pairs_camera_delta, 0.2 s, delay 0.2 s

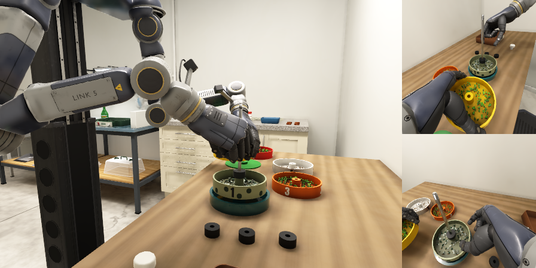R 71 44 530, 22 71 67, 93 5 -36, 27, tips 15 17 124, 15 76 125, 6 43 75, -10 40 66, -21 39 59. L 103 46 777, -39 91 -11, -54 -13 83, 96, tips 16 24 116, 21 -117 118, 4 -116 121, -13 -113 119, -28 -105 101. Base. Camera 268, -1 -99 -16

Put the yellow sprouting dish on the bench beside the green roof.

R: position x=+9 y=+0 z=+22 rotation rx=+0.0 ry=+1.4 rz=+0.3 grip=+1 thumb thumb_x=+0 thumb_y=+0 thumb_z=+0 index index_x=+0 index_y=+0 index_z=+0 middle middle_x=+0 middle_y=+0 middle_z=+0 ring ring_x=+0 ring_y=+0 ring_z=+0 little little_x=+0 little_y=+0 little_z=+1 | L: position x=+0 y=+23 z=+7 rotation rx=+0.0 ry=+0.1 rz=-0.2 thumb thumb_x=-4 thumb_y=-2 thumb_z=+1 index index_x=-2 index_y=+10 index_z=+4 middle middle_x=+2 middle_y=+7 middle_z=+2 ring ring_x=+1 ring_y=+5 ring_z=+2 little little_x=+0 little_y=+0 little_z=+0 | base forward=+0 left=+0 turn_left=+0.0
